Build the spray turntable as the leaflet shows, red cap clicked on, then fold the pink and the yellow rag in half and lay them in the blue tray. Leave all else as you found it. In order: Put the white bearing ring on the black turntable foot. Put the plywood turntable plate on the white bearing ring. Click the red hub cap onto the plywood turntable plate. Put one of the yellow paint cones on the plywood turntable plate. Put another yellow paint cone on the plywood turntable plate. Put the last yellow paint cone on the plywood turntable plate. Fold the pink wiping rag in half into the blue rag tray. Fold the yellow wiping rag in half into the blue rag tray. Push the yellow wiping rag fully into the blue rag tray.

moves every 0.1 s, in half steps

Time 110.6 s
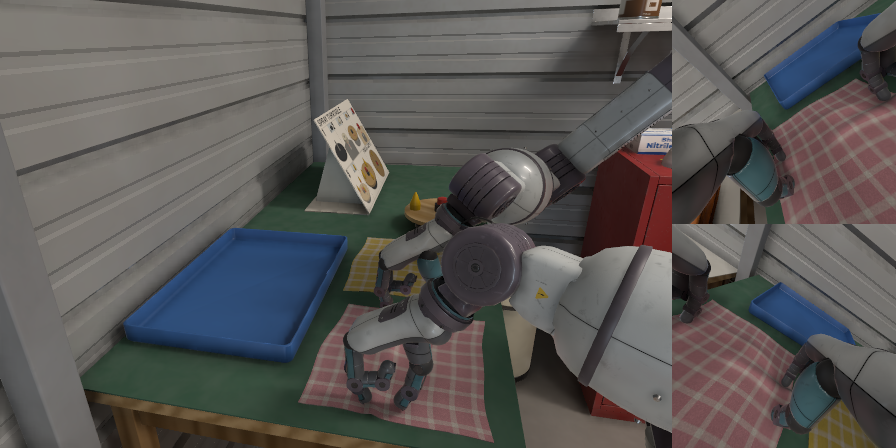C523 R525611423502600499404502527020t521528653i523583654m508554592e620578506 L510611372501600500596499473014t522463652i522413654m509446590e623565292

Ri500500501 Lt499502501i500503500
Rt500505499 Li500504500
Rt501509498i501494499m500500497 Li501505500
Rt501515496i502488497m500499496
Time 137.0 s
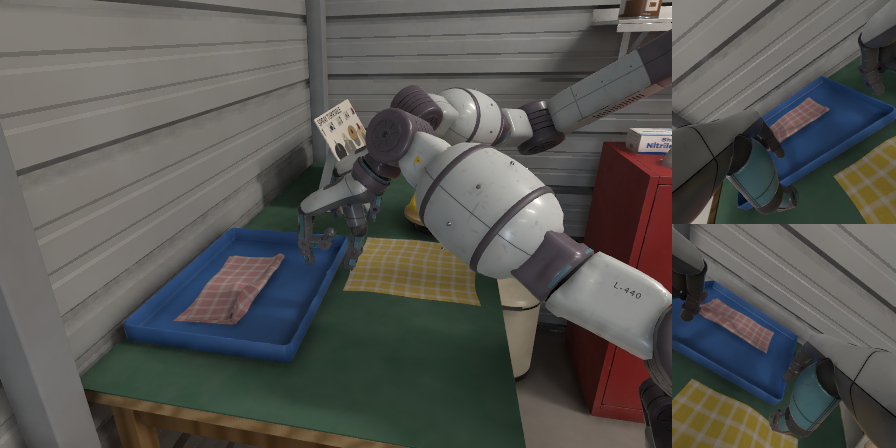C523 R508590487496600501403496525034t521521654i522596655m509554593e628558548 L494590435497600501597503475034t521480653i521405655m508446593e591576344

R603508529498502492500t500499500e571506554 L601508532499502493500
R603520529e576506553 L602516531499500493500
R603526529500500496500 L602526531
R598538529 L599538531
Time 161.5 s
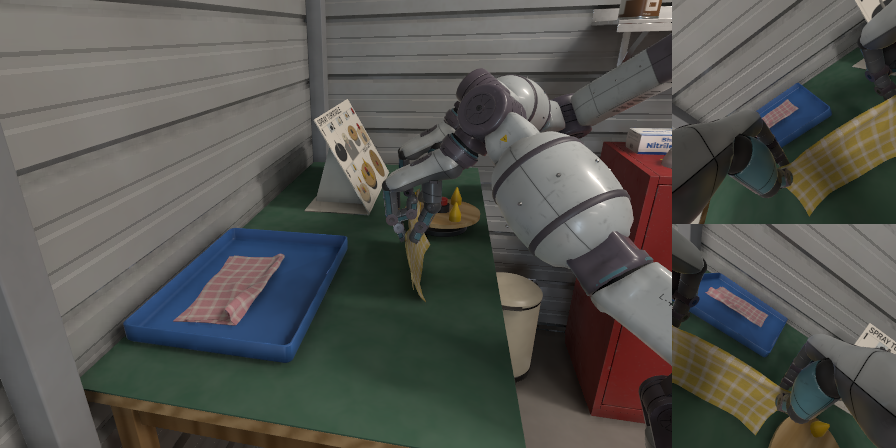C523 R541581496496600501403496525000t522547652i525568653m509556579e651556565 L527581444496600502597504475000t522453653i525432654m509444579e601585346

R438438464501498503500 L444438465499498502500
R424460456 L426458455
R416478449 L418480450e470468475
R415492447 L414494449e476470473
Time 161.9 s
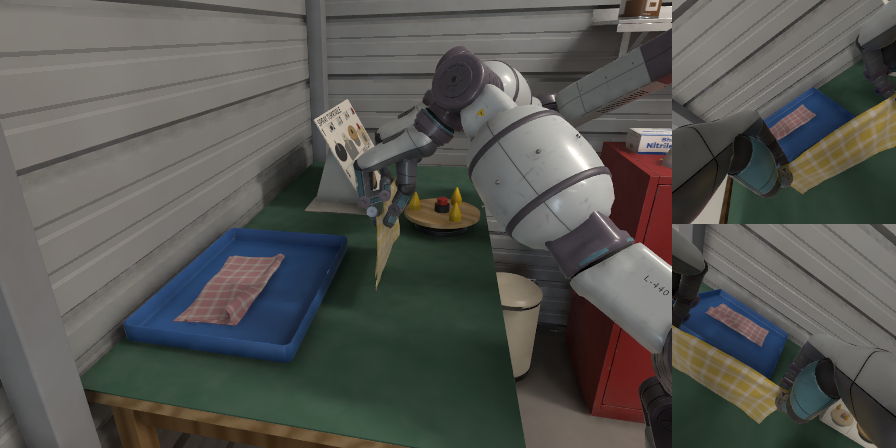C523 R525572487495600501403495524000t522547652i525568653m509556579e634555556 L513572435495600501597505476000t522453653i525432654m509444579e593578344

R415496447 L413496450e478472477
R414498449 L415498451
R416500449 L416498449
R419500451e439484441 L419498451
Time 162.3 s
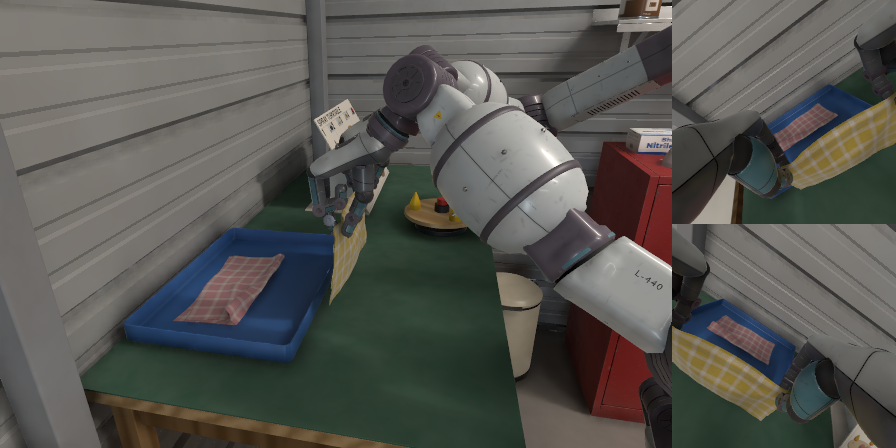C523 R507571476496600501403496524000t522547652i525568653m509556579e618554542 L494571425496600501597504476000t522453653i525432654m509444579e588572340

R428500456 L428498456
R447498469 L447500469
R468502480 L467500482
R486502492 L486500492
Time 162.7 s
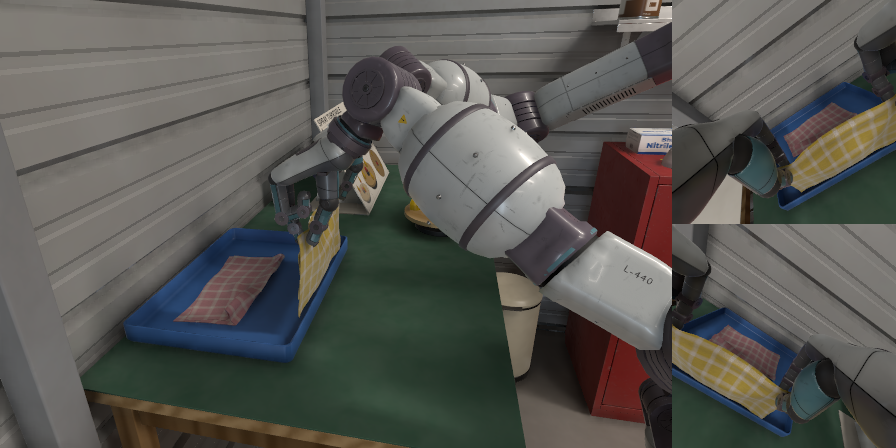C523 R495571469496600501403496524000t522547652i525568653m509556579e609551533 L482571417496600501597504476000t522453653i525432654m509444579e585568339

hold
hold
hold
hold
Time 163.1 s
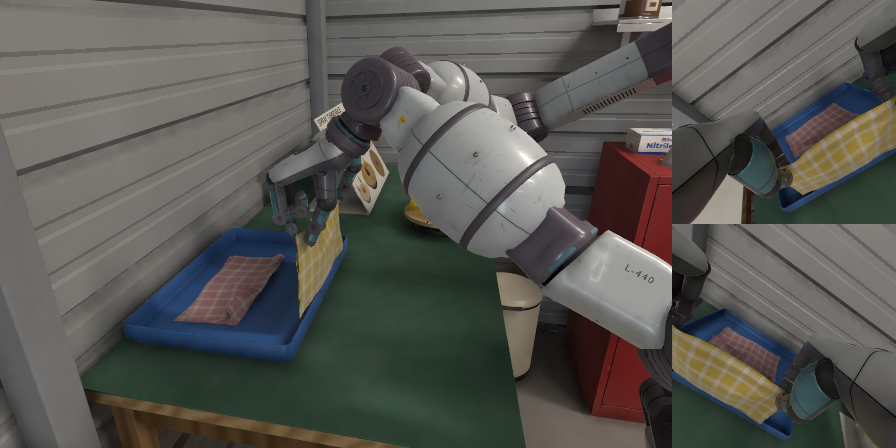C523 R494571469495600501403495524000t522547652i525568653m509556579e609551532 L482570417495600501597505476000t522453653i525432654m509444579e585568339

hold
hold
hold
hold
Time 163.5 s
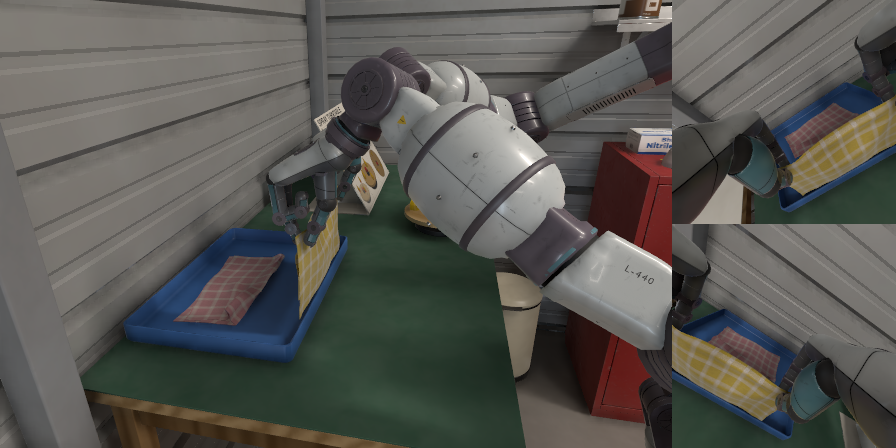C523 R494571469495600501403495524000t522547652i525568653m509556579e609551532 L482571417495600501597505476000t522453652i525432654m509444579e585568339

hold
hold
hold
hold
